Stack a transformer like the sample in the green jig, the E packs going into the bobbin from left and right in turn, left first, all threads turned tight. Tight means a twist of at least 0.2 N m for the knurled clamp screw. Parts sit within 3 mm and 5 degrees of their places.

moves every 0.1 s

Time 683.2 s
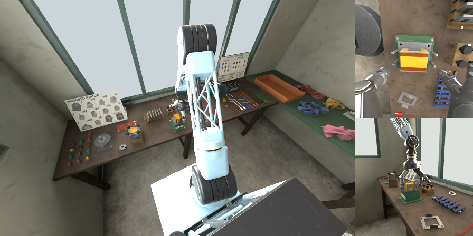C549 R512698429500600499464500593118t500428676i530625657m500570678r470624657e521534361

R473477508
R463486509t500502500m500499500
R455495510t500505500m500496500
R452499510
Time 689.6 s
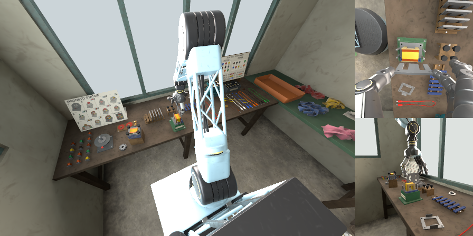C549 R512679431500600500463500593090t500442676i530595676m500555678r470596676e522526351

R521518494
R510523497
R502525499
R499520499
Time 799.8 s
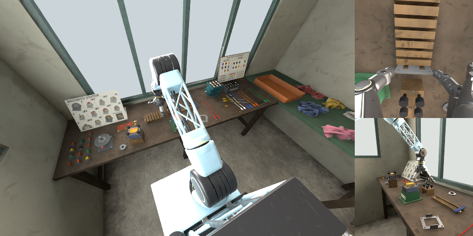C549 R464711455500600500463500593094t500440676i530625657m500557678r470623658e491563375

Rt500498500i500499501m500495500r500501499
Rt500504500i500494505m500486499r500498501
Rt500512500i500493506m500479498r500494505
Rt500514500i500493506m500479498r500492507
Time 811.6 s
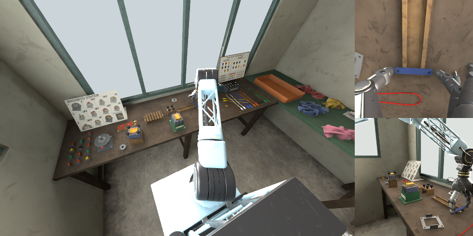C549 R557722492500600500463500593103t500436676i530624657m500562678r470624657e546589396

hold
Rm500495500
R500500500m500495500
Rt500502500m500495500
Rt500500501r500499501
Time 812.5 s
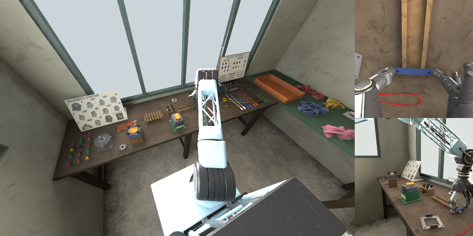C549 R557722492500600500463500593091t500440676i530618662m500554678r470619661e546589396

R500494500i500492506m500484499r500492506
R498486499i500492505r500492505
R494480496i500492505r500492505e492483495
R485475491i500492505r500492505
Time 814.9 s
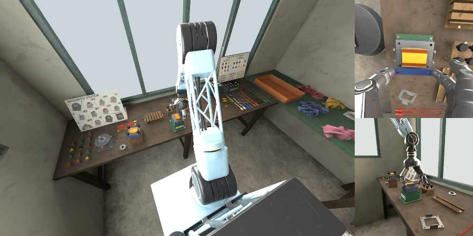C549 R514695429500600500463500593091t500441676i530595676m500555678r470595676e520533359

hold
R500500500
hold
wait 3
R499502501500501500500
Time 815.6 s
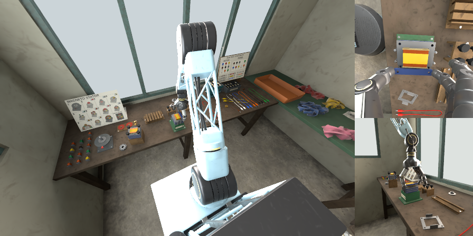C549 R514695429500600500463500593091t500441676i530595676m500555678r470595676e520533360

R498505501
R498507501
R498508500
R499507500
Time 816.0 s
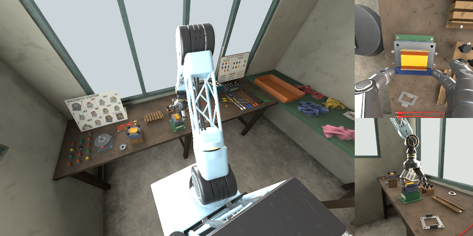C549 R513698429500600500464500593091t500441676i530595676m500555678r470595676e519535361

R499506499
hold
R499502499t500508500m500487500
Rt500503500m500496500
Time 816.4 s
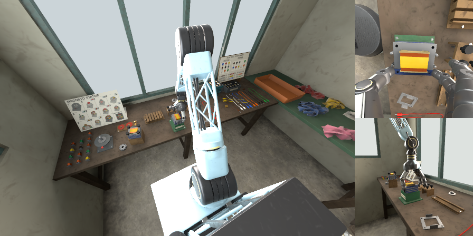C549 R513700429500600500464500593091t500441676i530595676m500555678r470595676e519536362

R500501500t500499500m500500501
Rm500501500
Rt500499500
Rt500499500m500500499
Rt500496501m500502500
Rt500489501i500510495m500508500r500510495
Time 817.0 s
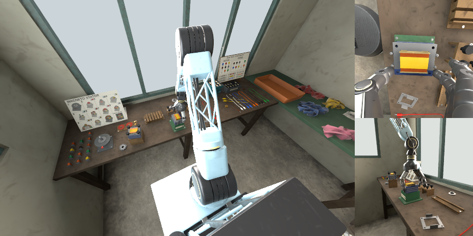C549 R513700429500600500464500593097t500437677i530595676m500558678r470595676e519536362

Rt500486500i500517491m500511500r500517491
Rt500488499i500517491m500511500r500520488
Ri500516489r500516489
Ri500514489m500503500r500513490
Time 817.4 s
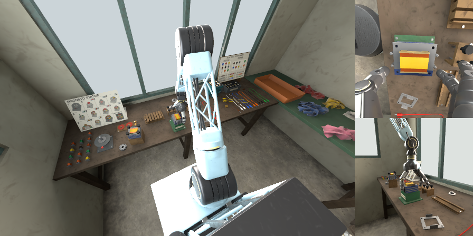C549 R513700429500600500464500593122t500424676i530614665m500569678r470616664e519536362

Ri500512491r500510492
Rt500501500
Rt500502500
Rt500503500
Rt500503500r500501499
Rt500503500
hold
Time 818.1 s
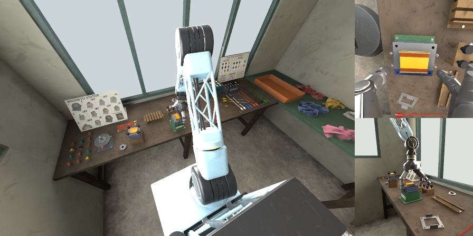C549 R513700429500600500464500593119t500427676i530624657m500570678r470624657e519536362

R500499500i500500499
R500496500
R500493500i500501499
R504486500500498500500
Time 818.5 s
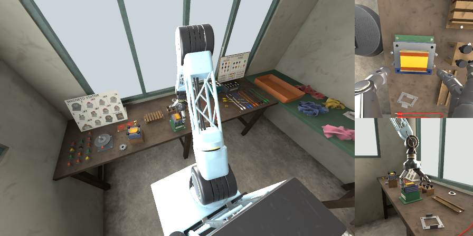C549 R513699429500600500464500593119t500428676i530624657m500570678r470624657e519535361

R510482502500495500500t500501500m500498500
R522483506500488500500t500505500m500495500
R533489510499481500500t500508500m500491500
R544496512499475500500t500510500m500495500
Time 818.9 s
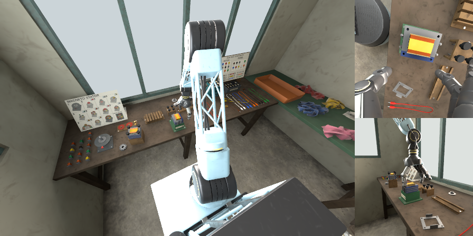C549 R523692432500600500445500584108t500433676i530625657m500564678r470624657e526532359

R550502513500472500500t500508500m500495500
R553504513500470500500t500497500
R554505515500470500500t500499500i500496503m500492500r500497503
R554505515500470500500t500497500i500499500m500498500r500501500
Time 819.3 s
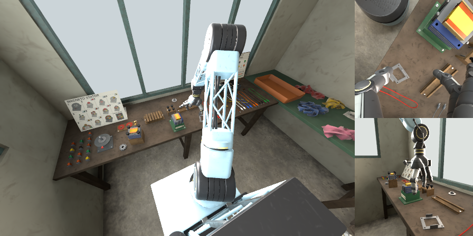C549 R543693437500600500417500556103t500434676i530624657m500560678r470624657e544535363

R554505515500470500500t500503500m500499500
R551505514500471500500t500502500i500502498m500499500r500501499
R548507513500473500500t500506500i500500501m500492500r500498501e537513505
R538515510501479500500t500503500i500501500m500501500r500501499e530516508
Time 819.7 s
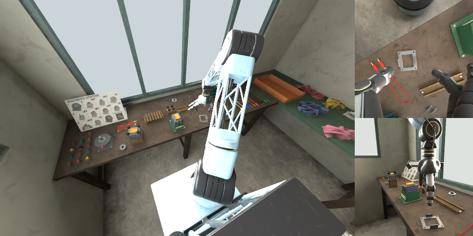C549 R564696443500600499401500517097t500436676i530624657m500557678r470623659e562540366

R527524507501485500500t500503500m500502500e523519511
R514531504501492500500e513521514
R505533502500497500500i500501499
R500527500
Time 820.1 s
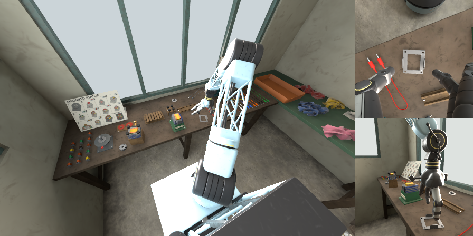C549 R572709445500600499400500502096t500439676i530623659m500558678r470623658e569549371

R500517500
R500508499
R500502499501500500500
hold
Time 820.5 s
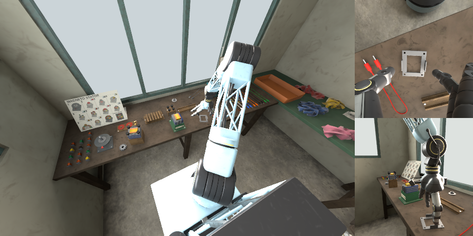C549 R572712445500600500400500502096t500439676i530623658m500558678r470623658e570552373

hold
hold
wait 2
R500503500
R499507500
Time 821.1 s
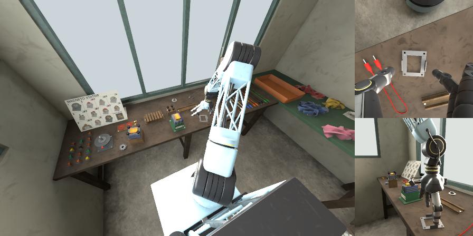C549 R572713445500600500400500502096t500439676i530623658m500558678r470623658e570552373

R499513501
R500517501
R500519501
R500517501
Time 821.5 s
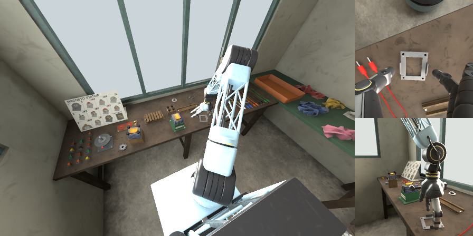C549 R572719445500600500400500502096t500439676i530623658m500558678r470623658e570557377

R499514500
R500509500
R500504500
R500501500
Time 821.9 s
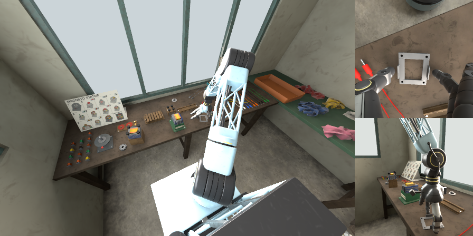C549 R572724445500600500400500502096t500439676i530623658m500558678r470623658e570560379

Rt500502500m500498500
Rt500505500m500495500
Rt500508500m500491500
Rt500511500m500489500
Rm500495500
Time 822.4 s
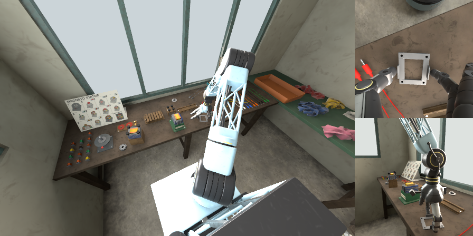C549 R572724445500600500400500502082t500445676i530623658m500551678r470623658e570560379

Rt500503500m500495500
Ri500501499m500496500r500501499
Rt500505499i500499501m500487499r500499501
Rt500512499i500495504m500479497r500495504
Rt500514498i500491507m500478496r500491507
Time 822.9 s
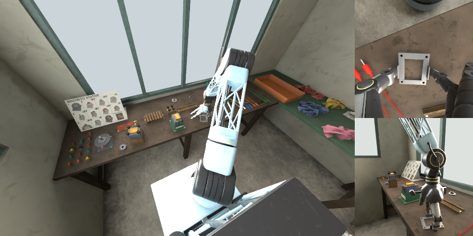C549 R572724445500600500400500502075t500448676i530621660m500546678r470621660e570560379

Rt500516498i500491507m500478496r500491507
Ri500492506m500478496r500492506
Ri500492505r500492505
Ri500492505r500492505
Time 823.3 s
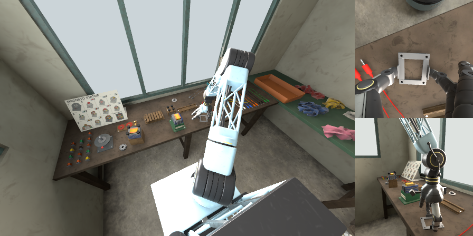C549 R572724445500600500400500502074t500449676i530611668m500546678r470611668e570560379

Ri500492505r500492505
Ri500492505r500492505
hold
hold
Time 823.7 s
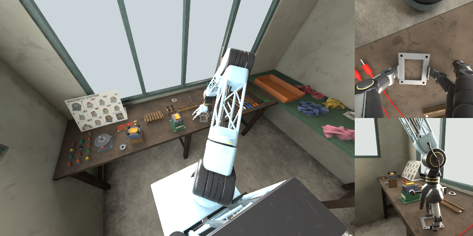C549 R572724445500600500400500502074t500449676i530602674m500546678r470602674e570560379

R500497500
R500493500
R500484500
R500475500
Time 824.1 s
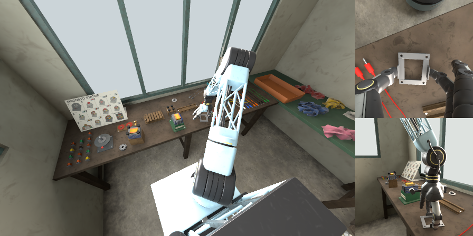C549 R572721445500600500400500502074t500449676i530600674m500546678r470600674e570557377

R499463500
R497457499
R490457497499498500500
R481463494499496500500
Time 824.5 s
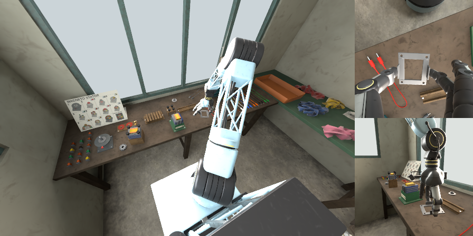C549 R570704445500600500400500501074t500449676i530600674m500546678r470600674e568547370

R469471491500495500500
R459476488500493500500
R454479486499492500500
R452481486499492500500
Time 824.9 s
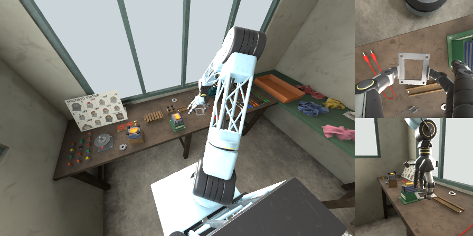C549 R555693440500600500400500491074t500449676i530600674m500546678r470600674e560537363

R453482486500492500500
R454483486500492500500
R453487485499492500500
R452491486499492500500
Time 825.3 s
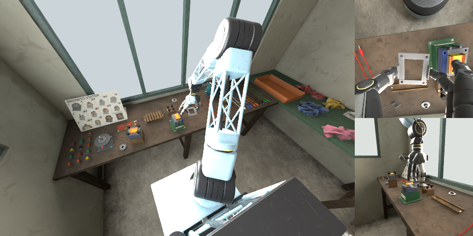C549 R535686434500600500402501480074t500449676i530600674m500546678r470600674e551531358

R451495486499492501500
R452498486500492501500
R455501486500493500500
R459503488500493500500
